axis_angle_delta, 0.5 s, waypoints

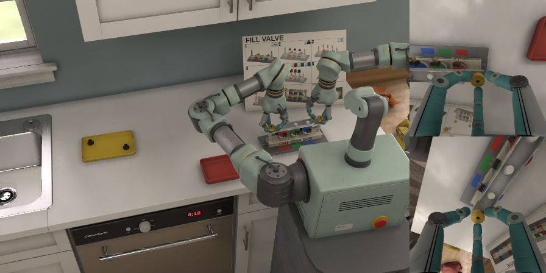R 473 -92 109, 0 0 -100, 100 8 0, 31, tips 0 -24 147, 20 11 146, -20 11 147. L 461 98 109, -1 0 -100, -59 81 0, 31, tips 0 24 146, 20 -11 146, -21 -11 146. Base. Camera -803 542 1312, 72 -11 -69, -17 -99 -2

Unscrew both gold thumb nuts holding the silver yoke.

right position: 0.0 0.0 0.5; rotation: 0.00 0.00 -1.00 69.2; gripper: 3.4; thumb: 0.0 -0.1 0.0; index: 0.2 0.1 0.0; middle: -0.2 0.1 0.0
left position: 0.0 0.0 0.6; rotation: 0.00 0.00 -1.00 69.1; gripper: 3.4; thumb: 0.0 0.1 0.1; index: 0.2 -0.2 0.1; middle: -0.1 -0.1 0.1
base: 0.0 0.0 0.0
